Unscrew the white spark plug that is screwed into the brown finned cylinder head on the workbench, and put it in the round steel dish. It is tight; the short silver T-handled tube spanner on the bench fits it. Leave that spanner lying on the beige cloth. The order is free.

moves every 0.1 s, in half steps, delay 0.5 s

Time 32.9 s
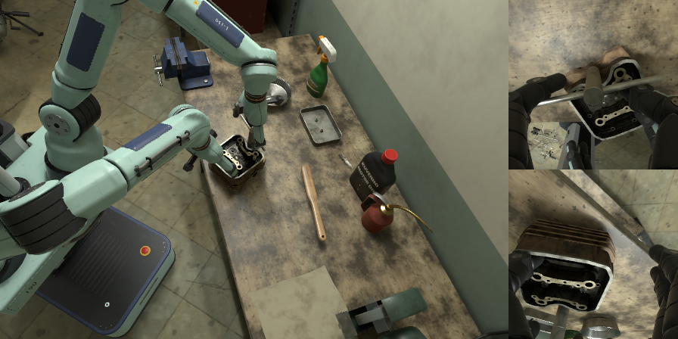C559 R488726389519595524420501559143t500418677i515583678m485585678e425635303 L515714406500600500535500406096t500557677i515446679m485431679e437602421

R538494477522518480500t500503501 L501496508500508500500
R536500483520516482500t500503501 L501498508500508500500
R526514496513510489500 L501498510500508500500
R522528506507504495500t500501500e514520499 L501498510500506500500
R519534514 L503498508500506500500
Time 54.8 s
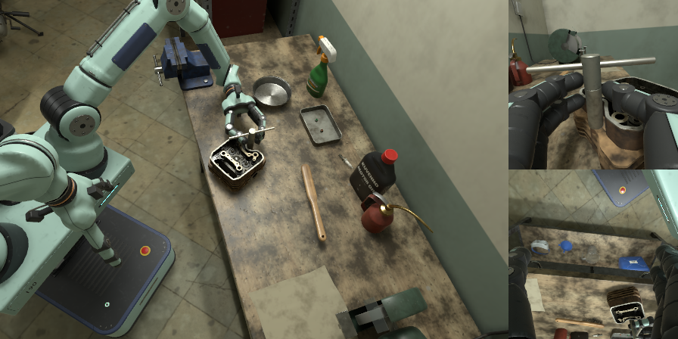C559 R433686320516598506464500593152t500408677i515590679m485590679e352594265 L515720407531500405405500469020t500522677i515480678m485478678e453642462

Lt500478491i500516494m500515493
Lt500472487i500521492m500521491
L500498500t500474488m500521491
L500488500
L500476500
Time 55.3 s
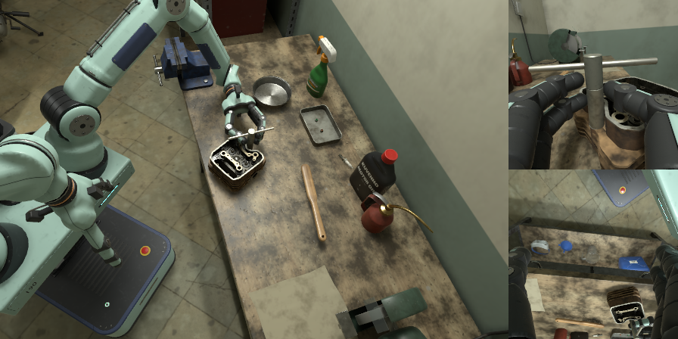C559 R433686320516598506464500593152t500408677i515590679m485590679e352594265 L515720407531500405405500469019t500523676i515481677m485482678e453642462

L500466498
L500458498
L500442500
L501432494504500500500
L510444459518494506500
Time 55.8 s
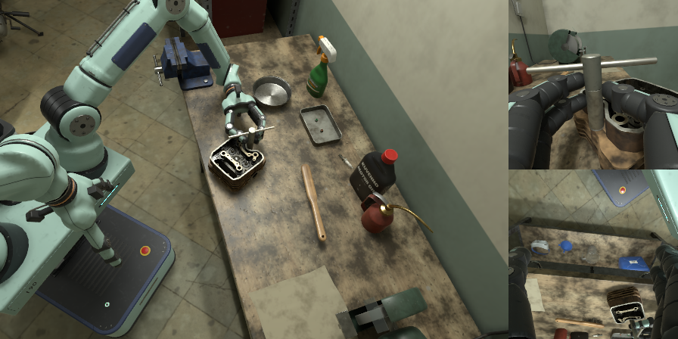C559 R433686320516598506464500593152t500408677i515590679m485590679e352594265 L516717407531500405405500469016t500521676i515482677m485483678e452641462

L518464419531490511500
L521478406537488513500
L520488412537488515500
L520492415535486515500
L520494417535486515500
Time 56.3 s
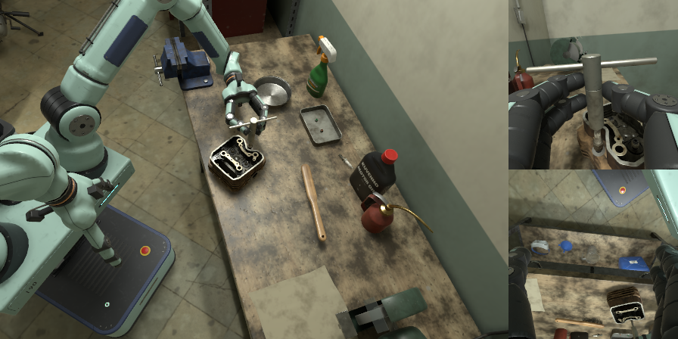C559 R433686320516599506464500593152t500408677i515590679m485590679e352594265 L517704402533509406406500467016t500521676i515482677m485483678e446627455

L520492417533488515500
L520492419533488517500
L517494427529490515500
L513494443523492512500
L512496453519492510500
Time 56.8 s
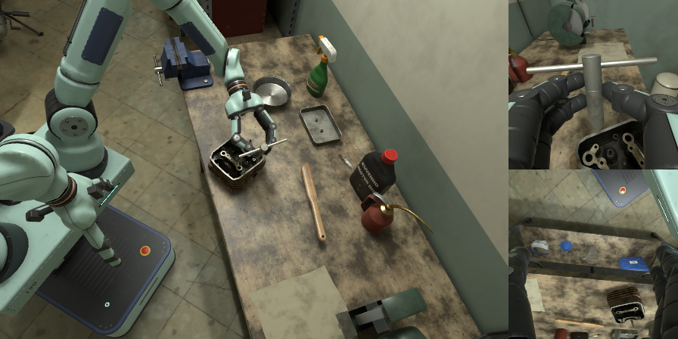C559 R433686320516599506464500593152t500408677i515590679m485590679e352594265 L523702378539542418410500456016t500521676i515482677m485483678e437608436

L512496457517492510500
L510496455515494509500
L510494455515494509500
L510496455515494509500
L512498453515492509500
